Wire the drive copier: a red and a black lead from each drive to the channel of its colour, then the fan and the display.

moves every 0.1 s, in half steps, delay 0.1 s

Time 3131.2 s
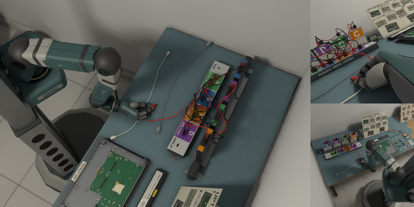C563 R468854421584538538544495410000t516537625i518554626m507544567e439755419

hold
Rt501514495m500500497
hold
hold
Rm500501498
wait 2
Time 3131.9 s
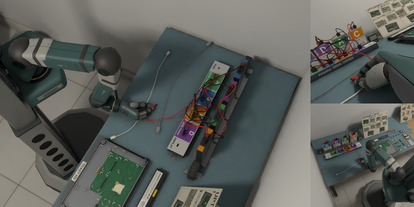C563 R468854421584538538544495410000t516537625i518555626m507545563e439755419

Rt501512496i501487495m500500501
Rt500505498i500495497m500499505
Rt500498499i499503499m500499506
Rt500496500i499506500m500498508
Rt499496500i498506500m500499509
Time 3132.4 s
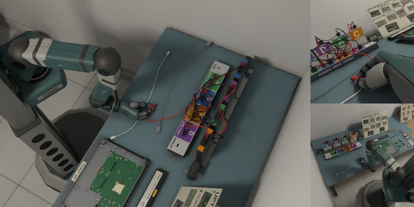C563 R468854421584538538544495410000t516536624i517557626m507544568e439755419

Rt499496500m499500508
Rt499498500m499501506
Ri499500499
hold
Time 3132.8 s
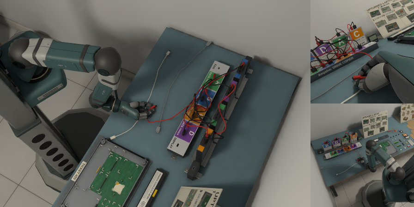C563 R468854421584538538543495410004t515533624i516562626m506544577e439755419

Ri500499500
hold
R502500501
R504500502m500500499
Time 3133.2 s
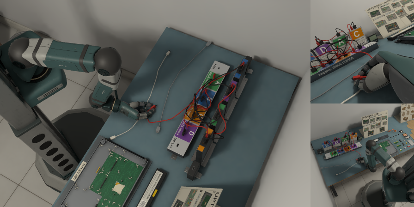C563 R468854421584538538543495410004t515533624i516561626m506544577e439755419

R504500502m500500498
R504500502
Rt499504500i500494500m500500498
R502500501500500500500
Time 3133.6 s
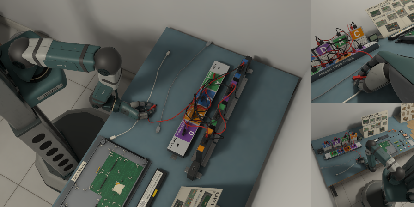C563 R469854421584538539544495410004t515533624i516561626m506544576e439755419

Rt500504500i501494500
Rt500504500i501493499
Rt500503499i501495498
Rt500508498i501490497m501500497
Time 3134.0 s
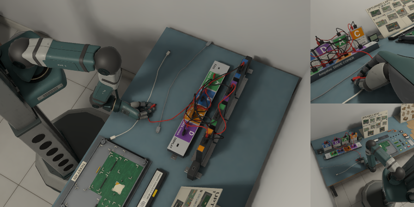C563 R469854422584538539544495410000t515536625i516556626m506544575e439755419

Rt501510497i502489496
Rt500507498i501493498m500500497
Ri501493498m500500497
Rm500500497
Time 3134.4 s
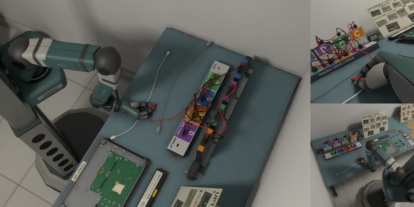C563 R469854422584538539544495410000t515536625i516554626m506544572e439755419

Rm500500497
hold
Rm500500497
hold
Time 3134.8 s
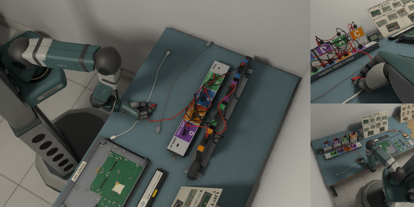C563 R469854422584538539544495410000t515536625i516554626m506544568e439755419

hold
R503484499
R506466496499500502500
R511450490496500505500
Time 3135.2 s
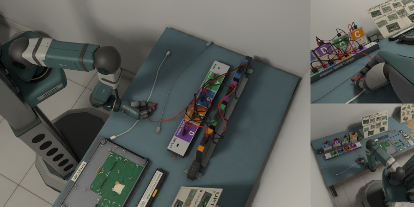C563 R469851421584539539544495410000t515536625i516554626m506544566e439751419

R519448485492500507500
R524466483486498515500
R523488484480494524500
R519500489478490527500
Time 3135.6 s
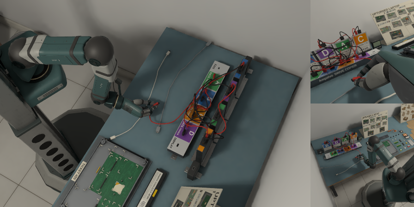C563 R474844418578551536547491412000t515536625i516554626m506544566e434736419

R515502492478488527500i501492497
R512502493478488527500i501493498m500500499
R511502492478486527500
R506500492478486527500
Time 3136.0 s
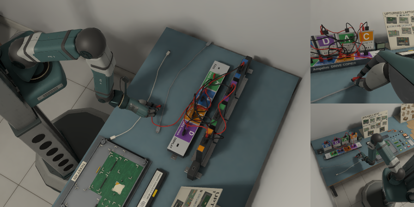C563 R476846416563571532556487418000t515536625i516554626m506544566e430726419

R503498493481484526500
R501496494481484526500
R498494495483482527500
R496492494483482527500
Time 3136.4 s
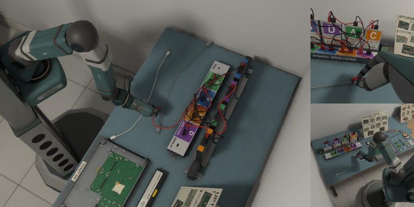C563 R475846414543586527568489428000t515536625i516554626m506544565e425718420

R492490494483480525500i501492497
R489486495483480525500i501493497
R487484494485480526500i501493498
R485482495485478526500t500508498i501493498
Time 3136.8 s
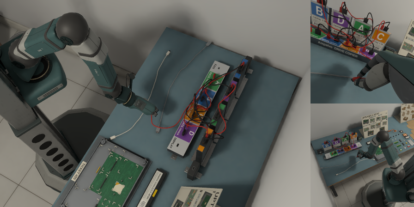C563 R472844413523595521579494440000t515536625i516554626m506544565e419710421

R482480496485476526500t500507498
R481478498488476525500
R479474497488476525500
R477472498490476526500m500500501
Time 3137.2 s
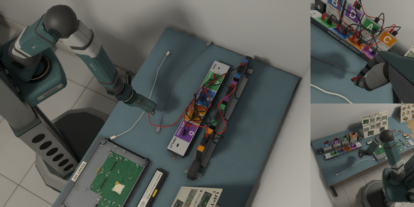C563 R467839412501599513589505455000t515536625i516554626m506544565e412703423

R474470499491476524500
R472468498491474524500
R472468498493474523500
R482478500496484513500t500508498i501492497m500500499
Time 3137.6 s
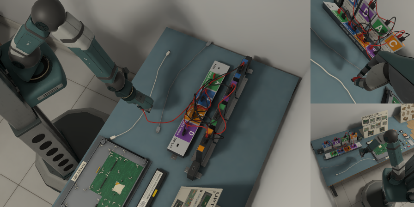C563 R461833411482598505594519471000t515536625i516554626m506544566e404697425

Rt500507498i501493497
R500500500
Ri501493498
hold
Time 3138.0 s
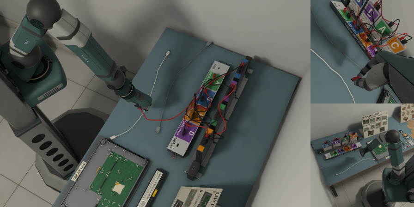C563 R460832411480598504594520473000t515536625i516554626m506544565e403696425

B501500500
B508500500
B521500500
B535500500
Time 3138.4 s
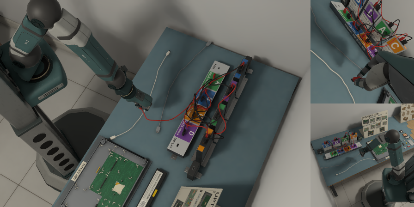C563 R462831413481598504594520473000t515536625i516554626m506544565e406696427

R505502504499500502500 B547500500
R502500501 B556500500
B560500500
B560500500
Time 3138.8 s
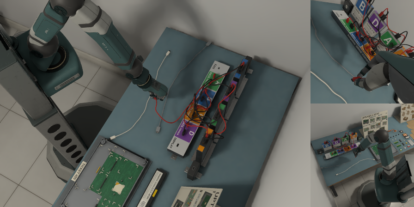C563 R481831426480598504594521473000t515536625i516554626m506544565e425696440

B556500500
R498500499 B548500500
B536500499
B522500499
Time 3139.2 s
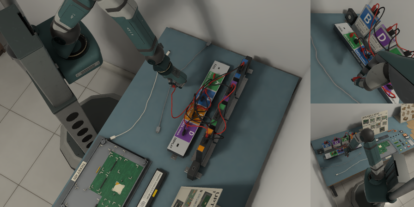C563 R499832438480598504594521473000t515536625i516554626m506544565e442696452

hold
hold
hold
R502500501500500500500
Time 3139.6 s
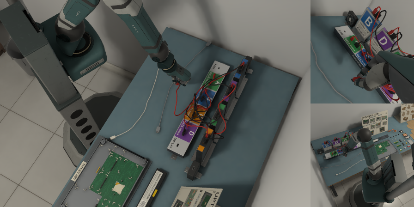C563 R500831439480598504594521473000t515536625i516554626m506544565e443696453

hold
R500500500
hold
hold
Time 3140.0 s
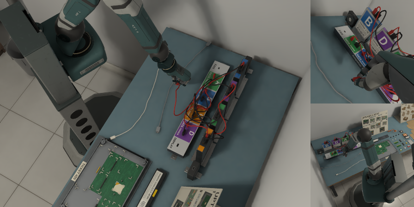C563 R500832439480598504594521473000t515536625i516554626m506544565e443696453

hold
R499500484499502497500
R497500465495504496500
R494502448494504495500
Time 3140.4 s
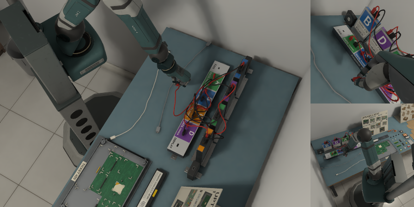C563 R500832436481598503594519471000t515536625i516554626m506544565e443696452

R494502435491506491500
R488500419489508490500
R481500406487510489500
R472500400485510490500m500500501
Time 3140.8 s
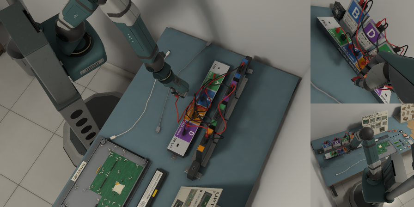C563 R498832420488599497593510465000t515536625i516554626m506544565e442697445

R468500400482510491500t501509498i502491497m500501500
R463498400482510491500t501510497i502490496m500501499
R462496400482512491500t501511497i502489496m500501498
R463496400483512494500t501512496i502488496m500500498
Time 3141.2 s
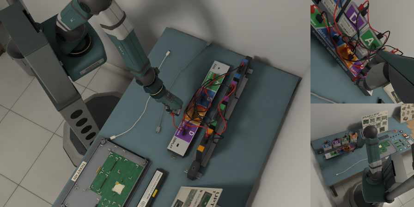C563 R491832399494599485590499457000t516536625i517554626m506545565e438698437

R470498401485512495500t501513495i502487495
R494500406491512496500m500500499
R520502416497510496500
R535514437501508498500t501513496
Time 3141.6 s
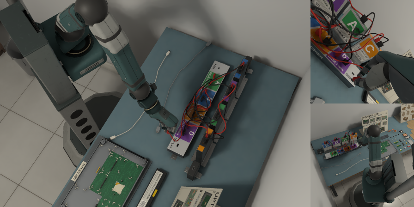C563 R490831379495598480586494450000t516536624i517554626m506545563e438702429

R537524460504506497500
R530530479505504498500
R520528492504502500500t501510497i501491497m500500499
R510516498t500507498i500494498m500499500
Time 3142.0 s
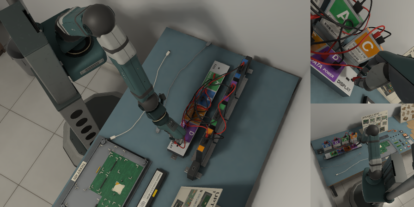C563 R496837373495598483585495447000t516536624i517554626m506545563e442709424

Rm500499501
Rm500499502
R499500502i501493498m500500502
hold
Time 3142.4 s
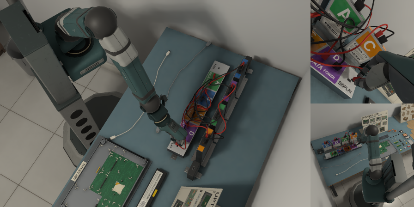C563 R497838374495598483585495447000t515536624i516554626m506544565e443709424

hold
R500504500498502495500
R500508500494502490500
R500512500492502489500
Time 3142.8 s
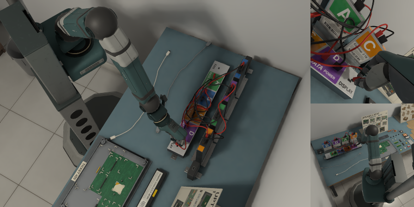C563 R497839374498598481584491446000t515536624i516554626m506544565e443710423

R499514502494502490500
R499510502
hold
hold
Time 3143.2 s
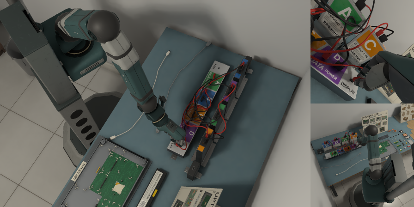C563 R497841374502598478583486446000t515536624i516554626m506544565e445712422

hold
R501500498
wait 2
R500502500
hold
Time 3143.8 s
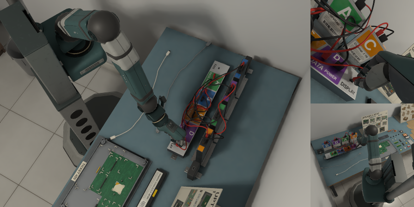C563 R497841373502598478583486446000t515536624i516554626m506544565e445712422

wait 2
R500502500
R498502499
R498504499
R500504500
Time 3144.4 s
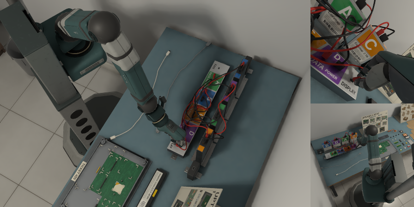C563 R497841373502598478583486446000t515536624i516554626m506544565e445713422

R500504500
hold
hold
hold
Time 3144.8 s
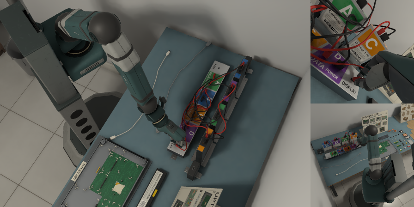C563 R497842373502598478583486446000t515536624i516554626m506544565e445713421

R500504500
R500506500
hold
R500504500t501507498i501492497m500500501
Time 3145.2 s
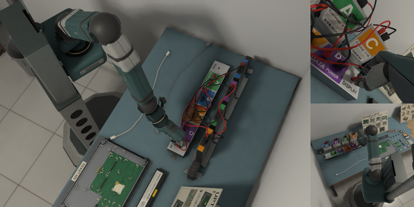C563 R497843373502598478583486446000t515536624i516554626m506544565e445714421

Rt501508498i501491497
Rt502510497i502490496m500500499
Rt502512497i502489496m500500498
R500504500t501513496i502487495
